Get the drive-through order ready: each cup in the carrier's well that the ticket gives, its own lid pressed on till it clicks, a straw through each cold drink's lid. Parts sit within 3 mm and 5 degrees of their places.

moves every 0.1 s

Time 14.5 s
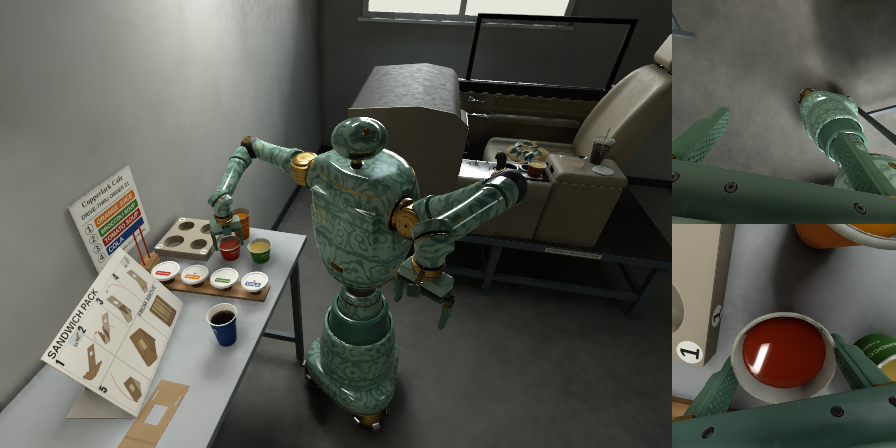C536 R394758564500600500594500534090e416678628 L551680407500600500427500568110e605623454

hold
hold
hold
R499490500
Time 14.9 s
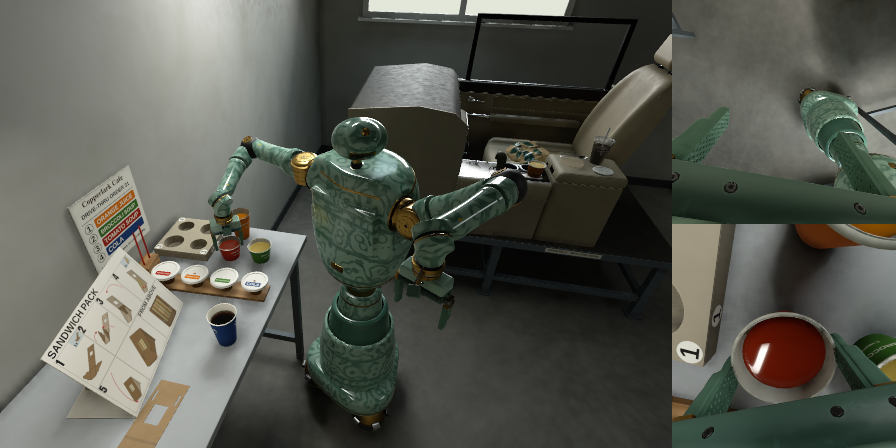C536 R394758564500600500594500534090e416678628 L551680407500600500427500568110e605623454

R498480500
R491471501500499500500
R481466503500497500500
R468468505500496500500
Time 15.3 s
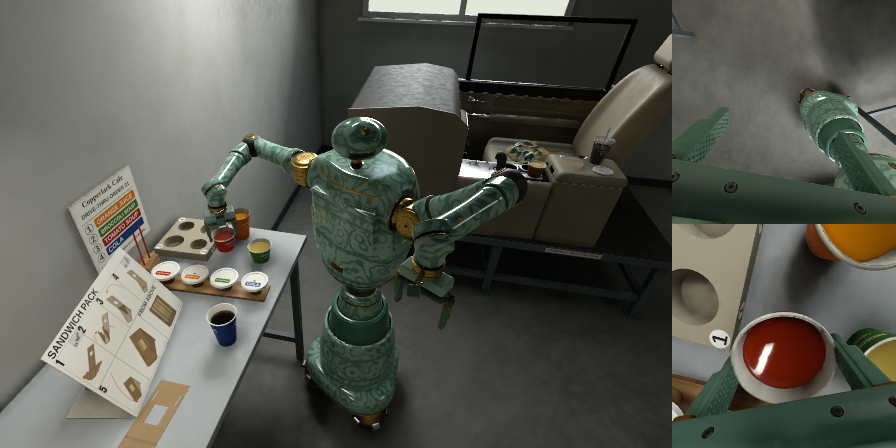C536 R388745565501600500593499537090e417677630 L551680407500600500427500568110e605623454

R457474507500495501500
R450483509500494501500
R446489509500493501500
R445494509500493501500
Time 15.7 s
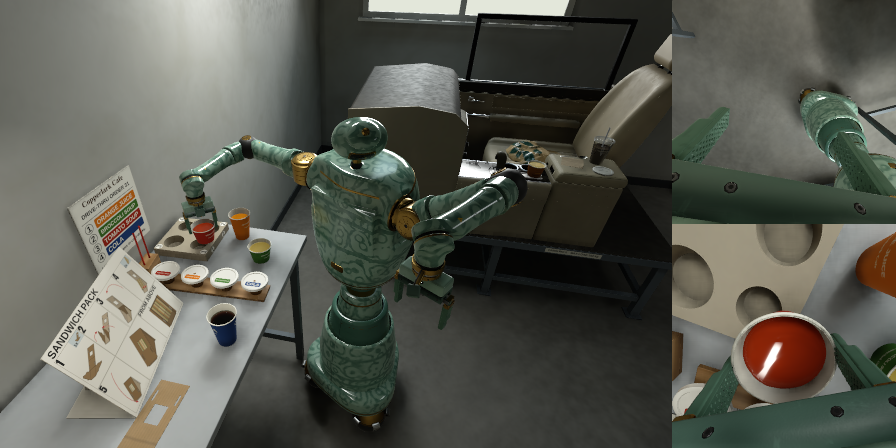C536 R368739568501600500589499545090e413677626 L551680407500600500427500568110e605623454

R445497510500493501500
R445499510500493501500e481498473
R447501509501493501500
R452502508501494502500
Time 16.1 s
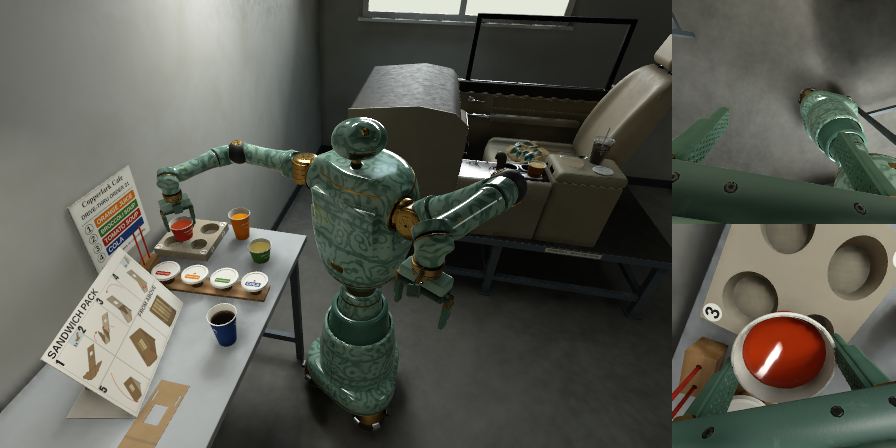C536 R345739572501600500584499554090e406677614 L550680407500600500427500568110e605624455

R462506507501495502500
R474508506
R486509504500498501500
R494506502
